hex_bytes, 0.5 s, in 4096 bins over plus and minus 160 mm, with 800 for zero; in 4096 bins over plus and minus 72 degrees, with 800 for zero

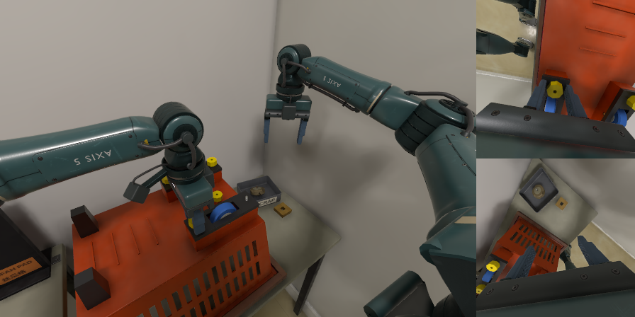R 128 296 529, 0 100 -1, 100 0 -9, 83. L -89 346 282, 0 100 0, -54 0 84, 37. Base. Camera 663, 0 57 82, 100 0 0

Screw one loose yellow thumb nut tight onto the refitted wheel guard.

8008008008008008003E88048047FE80C7FF1A3AA6800800800
